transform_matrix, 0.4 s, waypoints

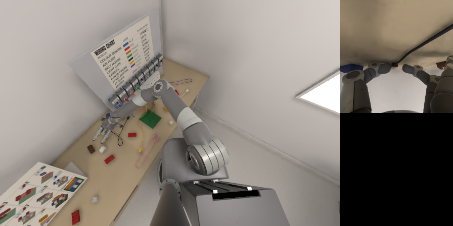R 388 686 12, 1 70 -71, -98 14 13, 28, tips 0 -26 157, 30 125 157, 0 25 160, -30 123 159. Base. Head -4 62. Camera 4 153 920, 47 -3 -88, -7 -100 0
matrix: -0.196 -0.981 0.006 0.388 -0.698 0.143 0.702 0.686 -0.689 0.133 -0.712 0.012; gripper: 0.028; thumb: 0.000 -0.026 0.157; index: 0.030 0.125 0.157; middle: 0.000 0.025 0.160; ring: -0.030 0.123 0.159
base: 0.000 0.000 0.000
head: -0.070 1.081

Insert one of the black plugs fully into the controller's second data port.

matrix: -0.195 -0.981 0.008 0.388 -0.698 0.145 0.701 0.688 -0.689 0.131 -0.713 0.008; gripper: 0.027; thumb: 0.000 -0.027 0.158; index: 0.030 0.126 0.156; middle: 0.000 0.024 0.160; ring: -0.030 0.125 0.157
head: -0.068 1.081
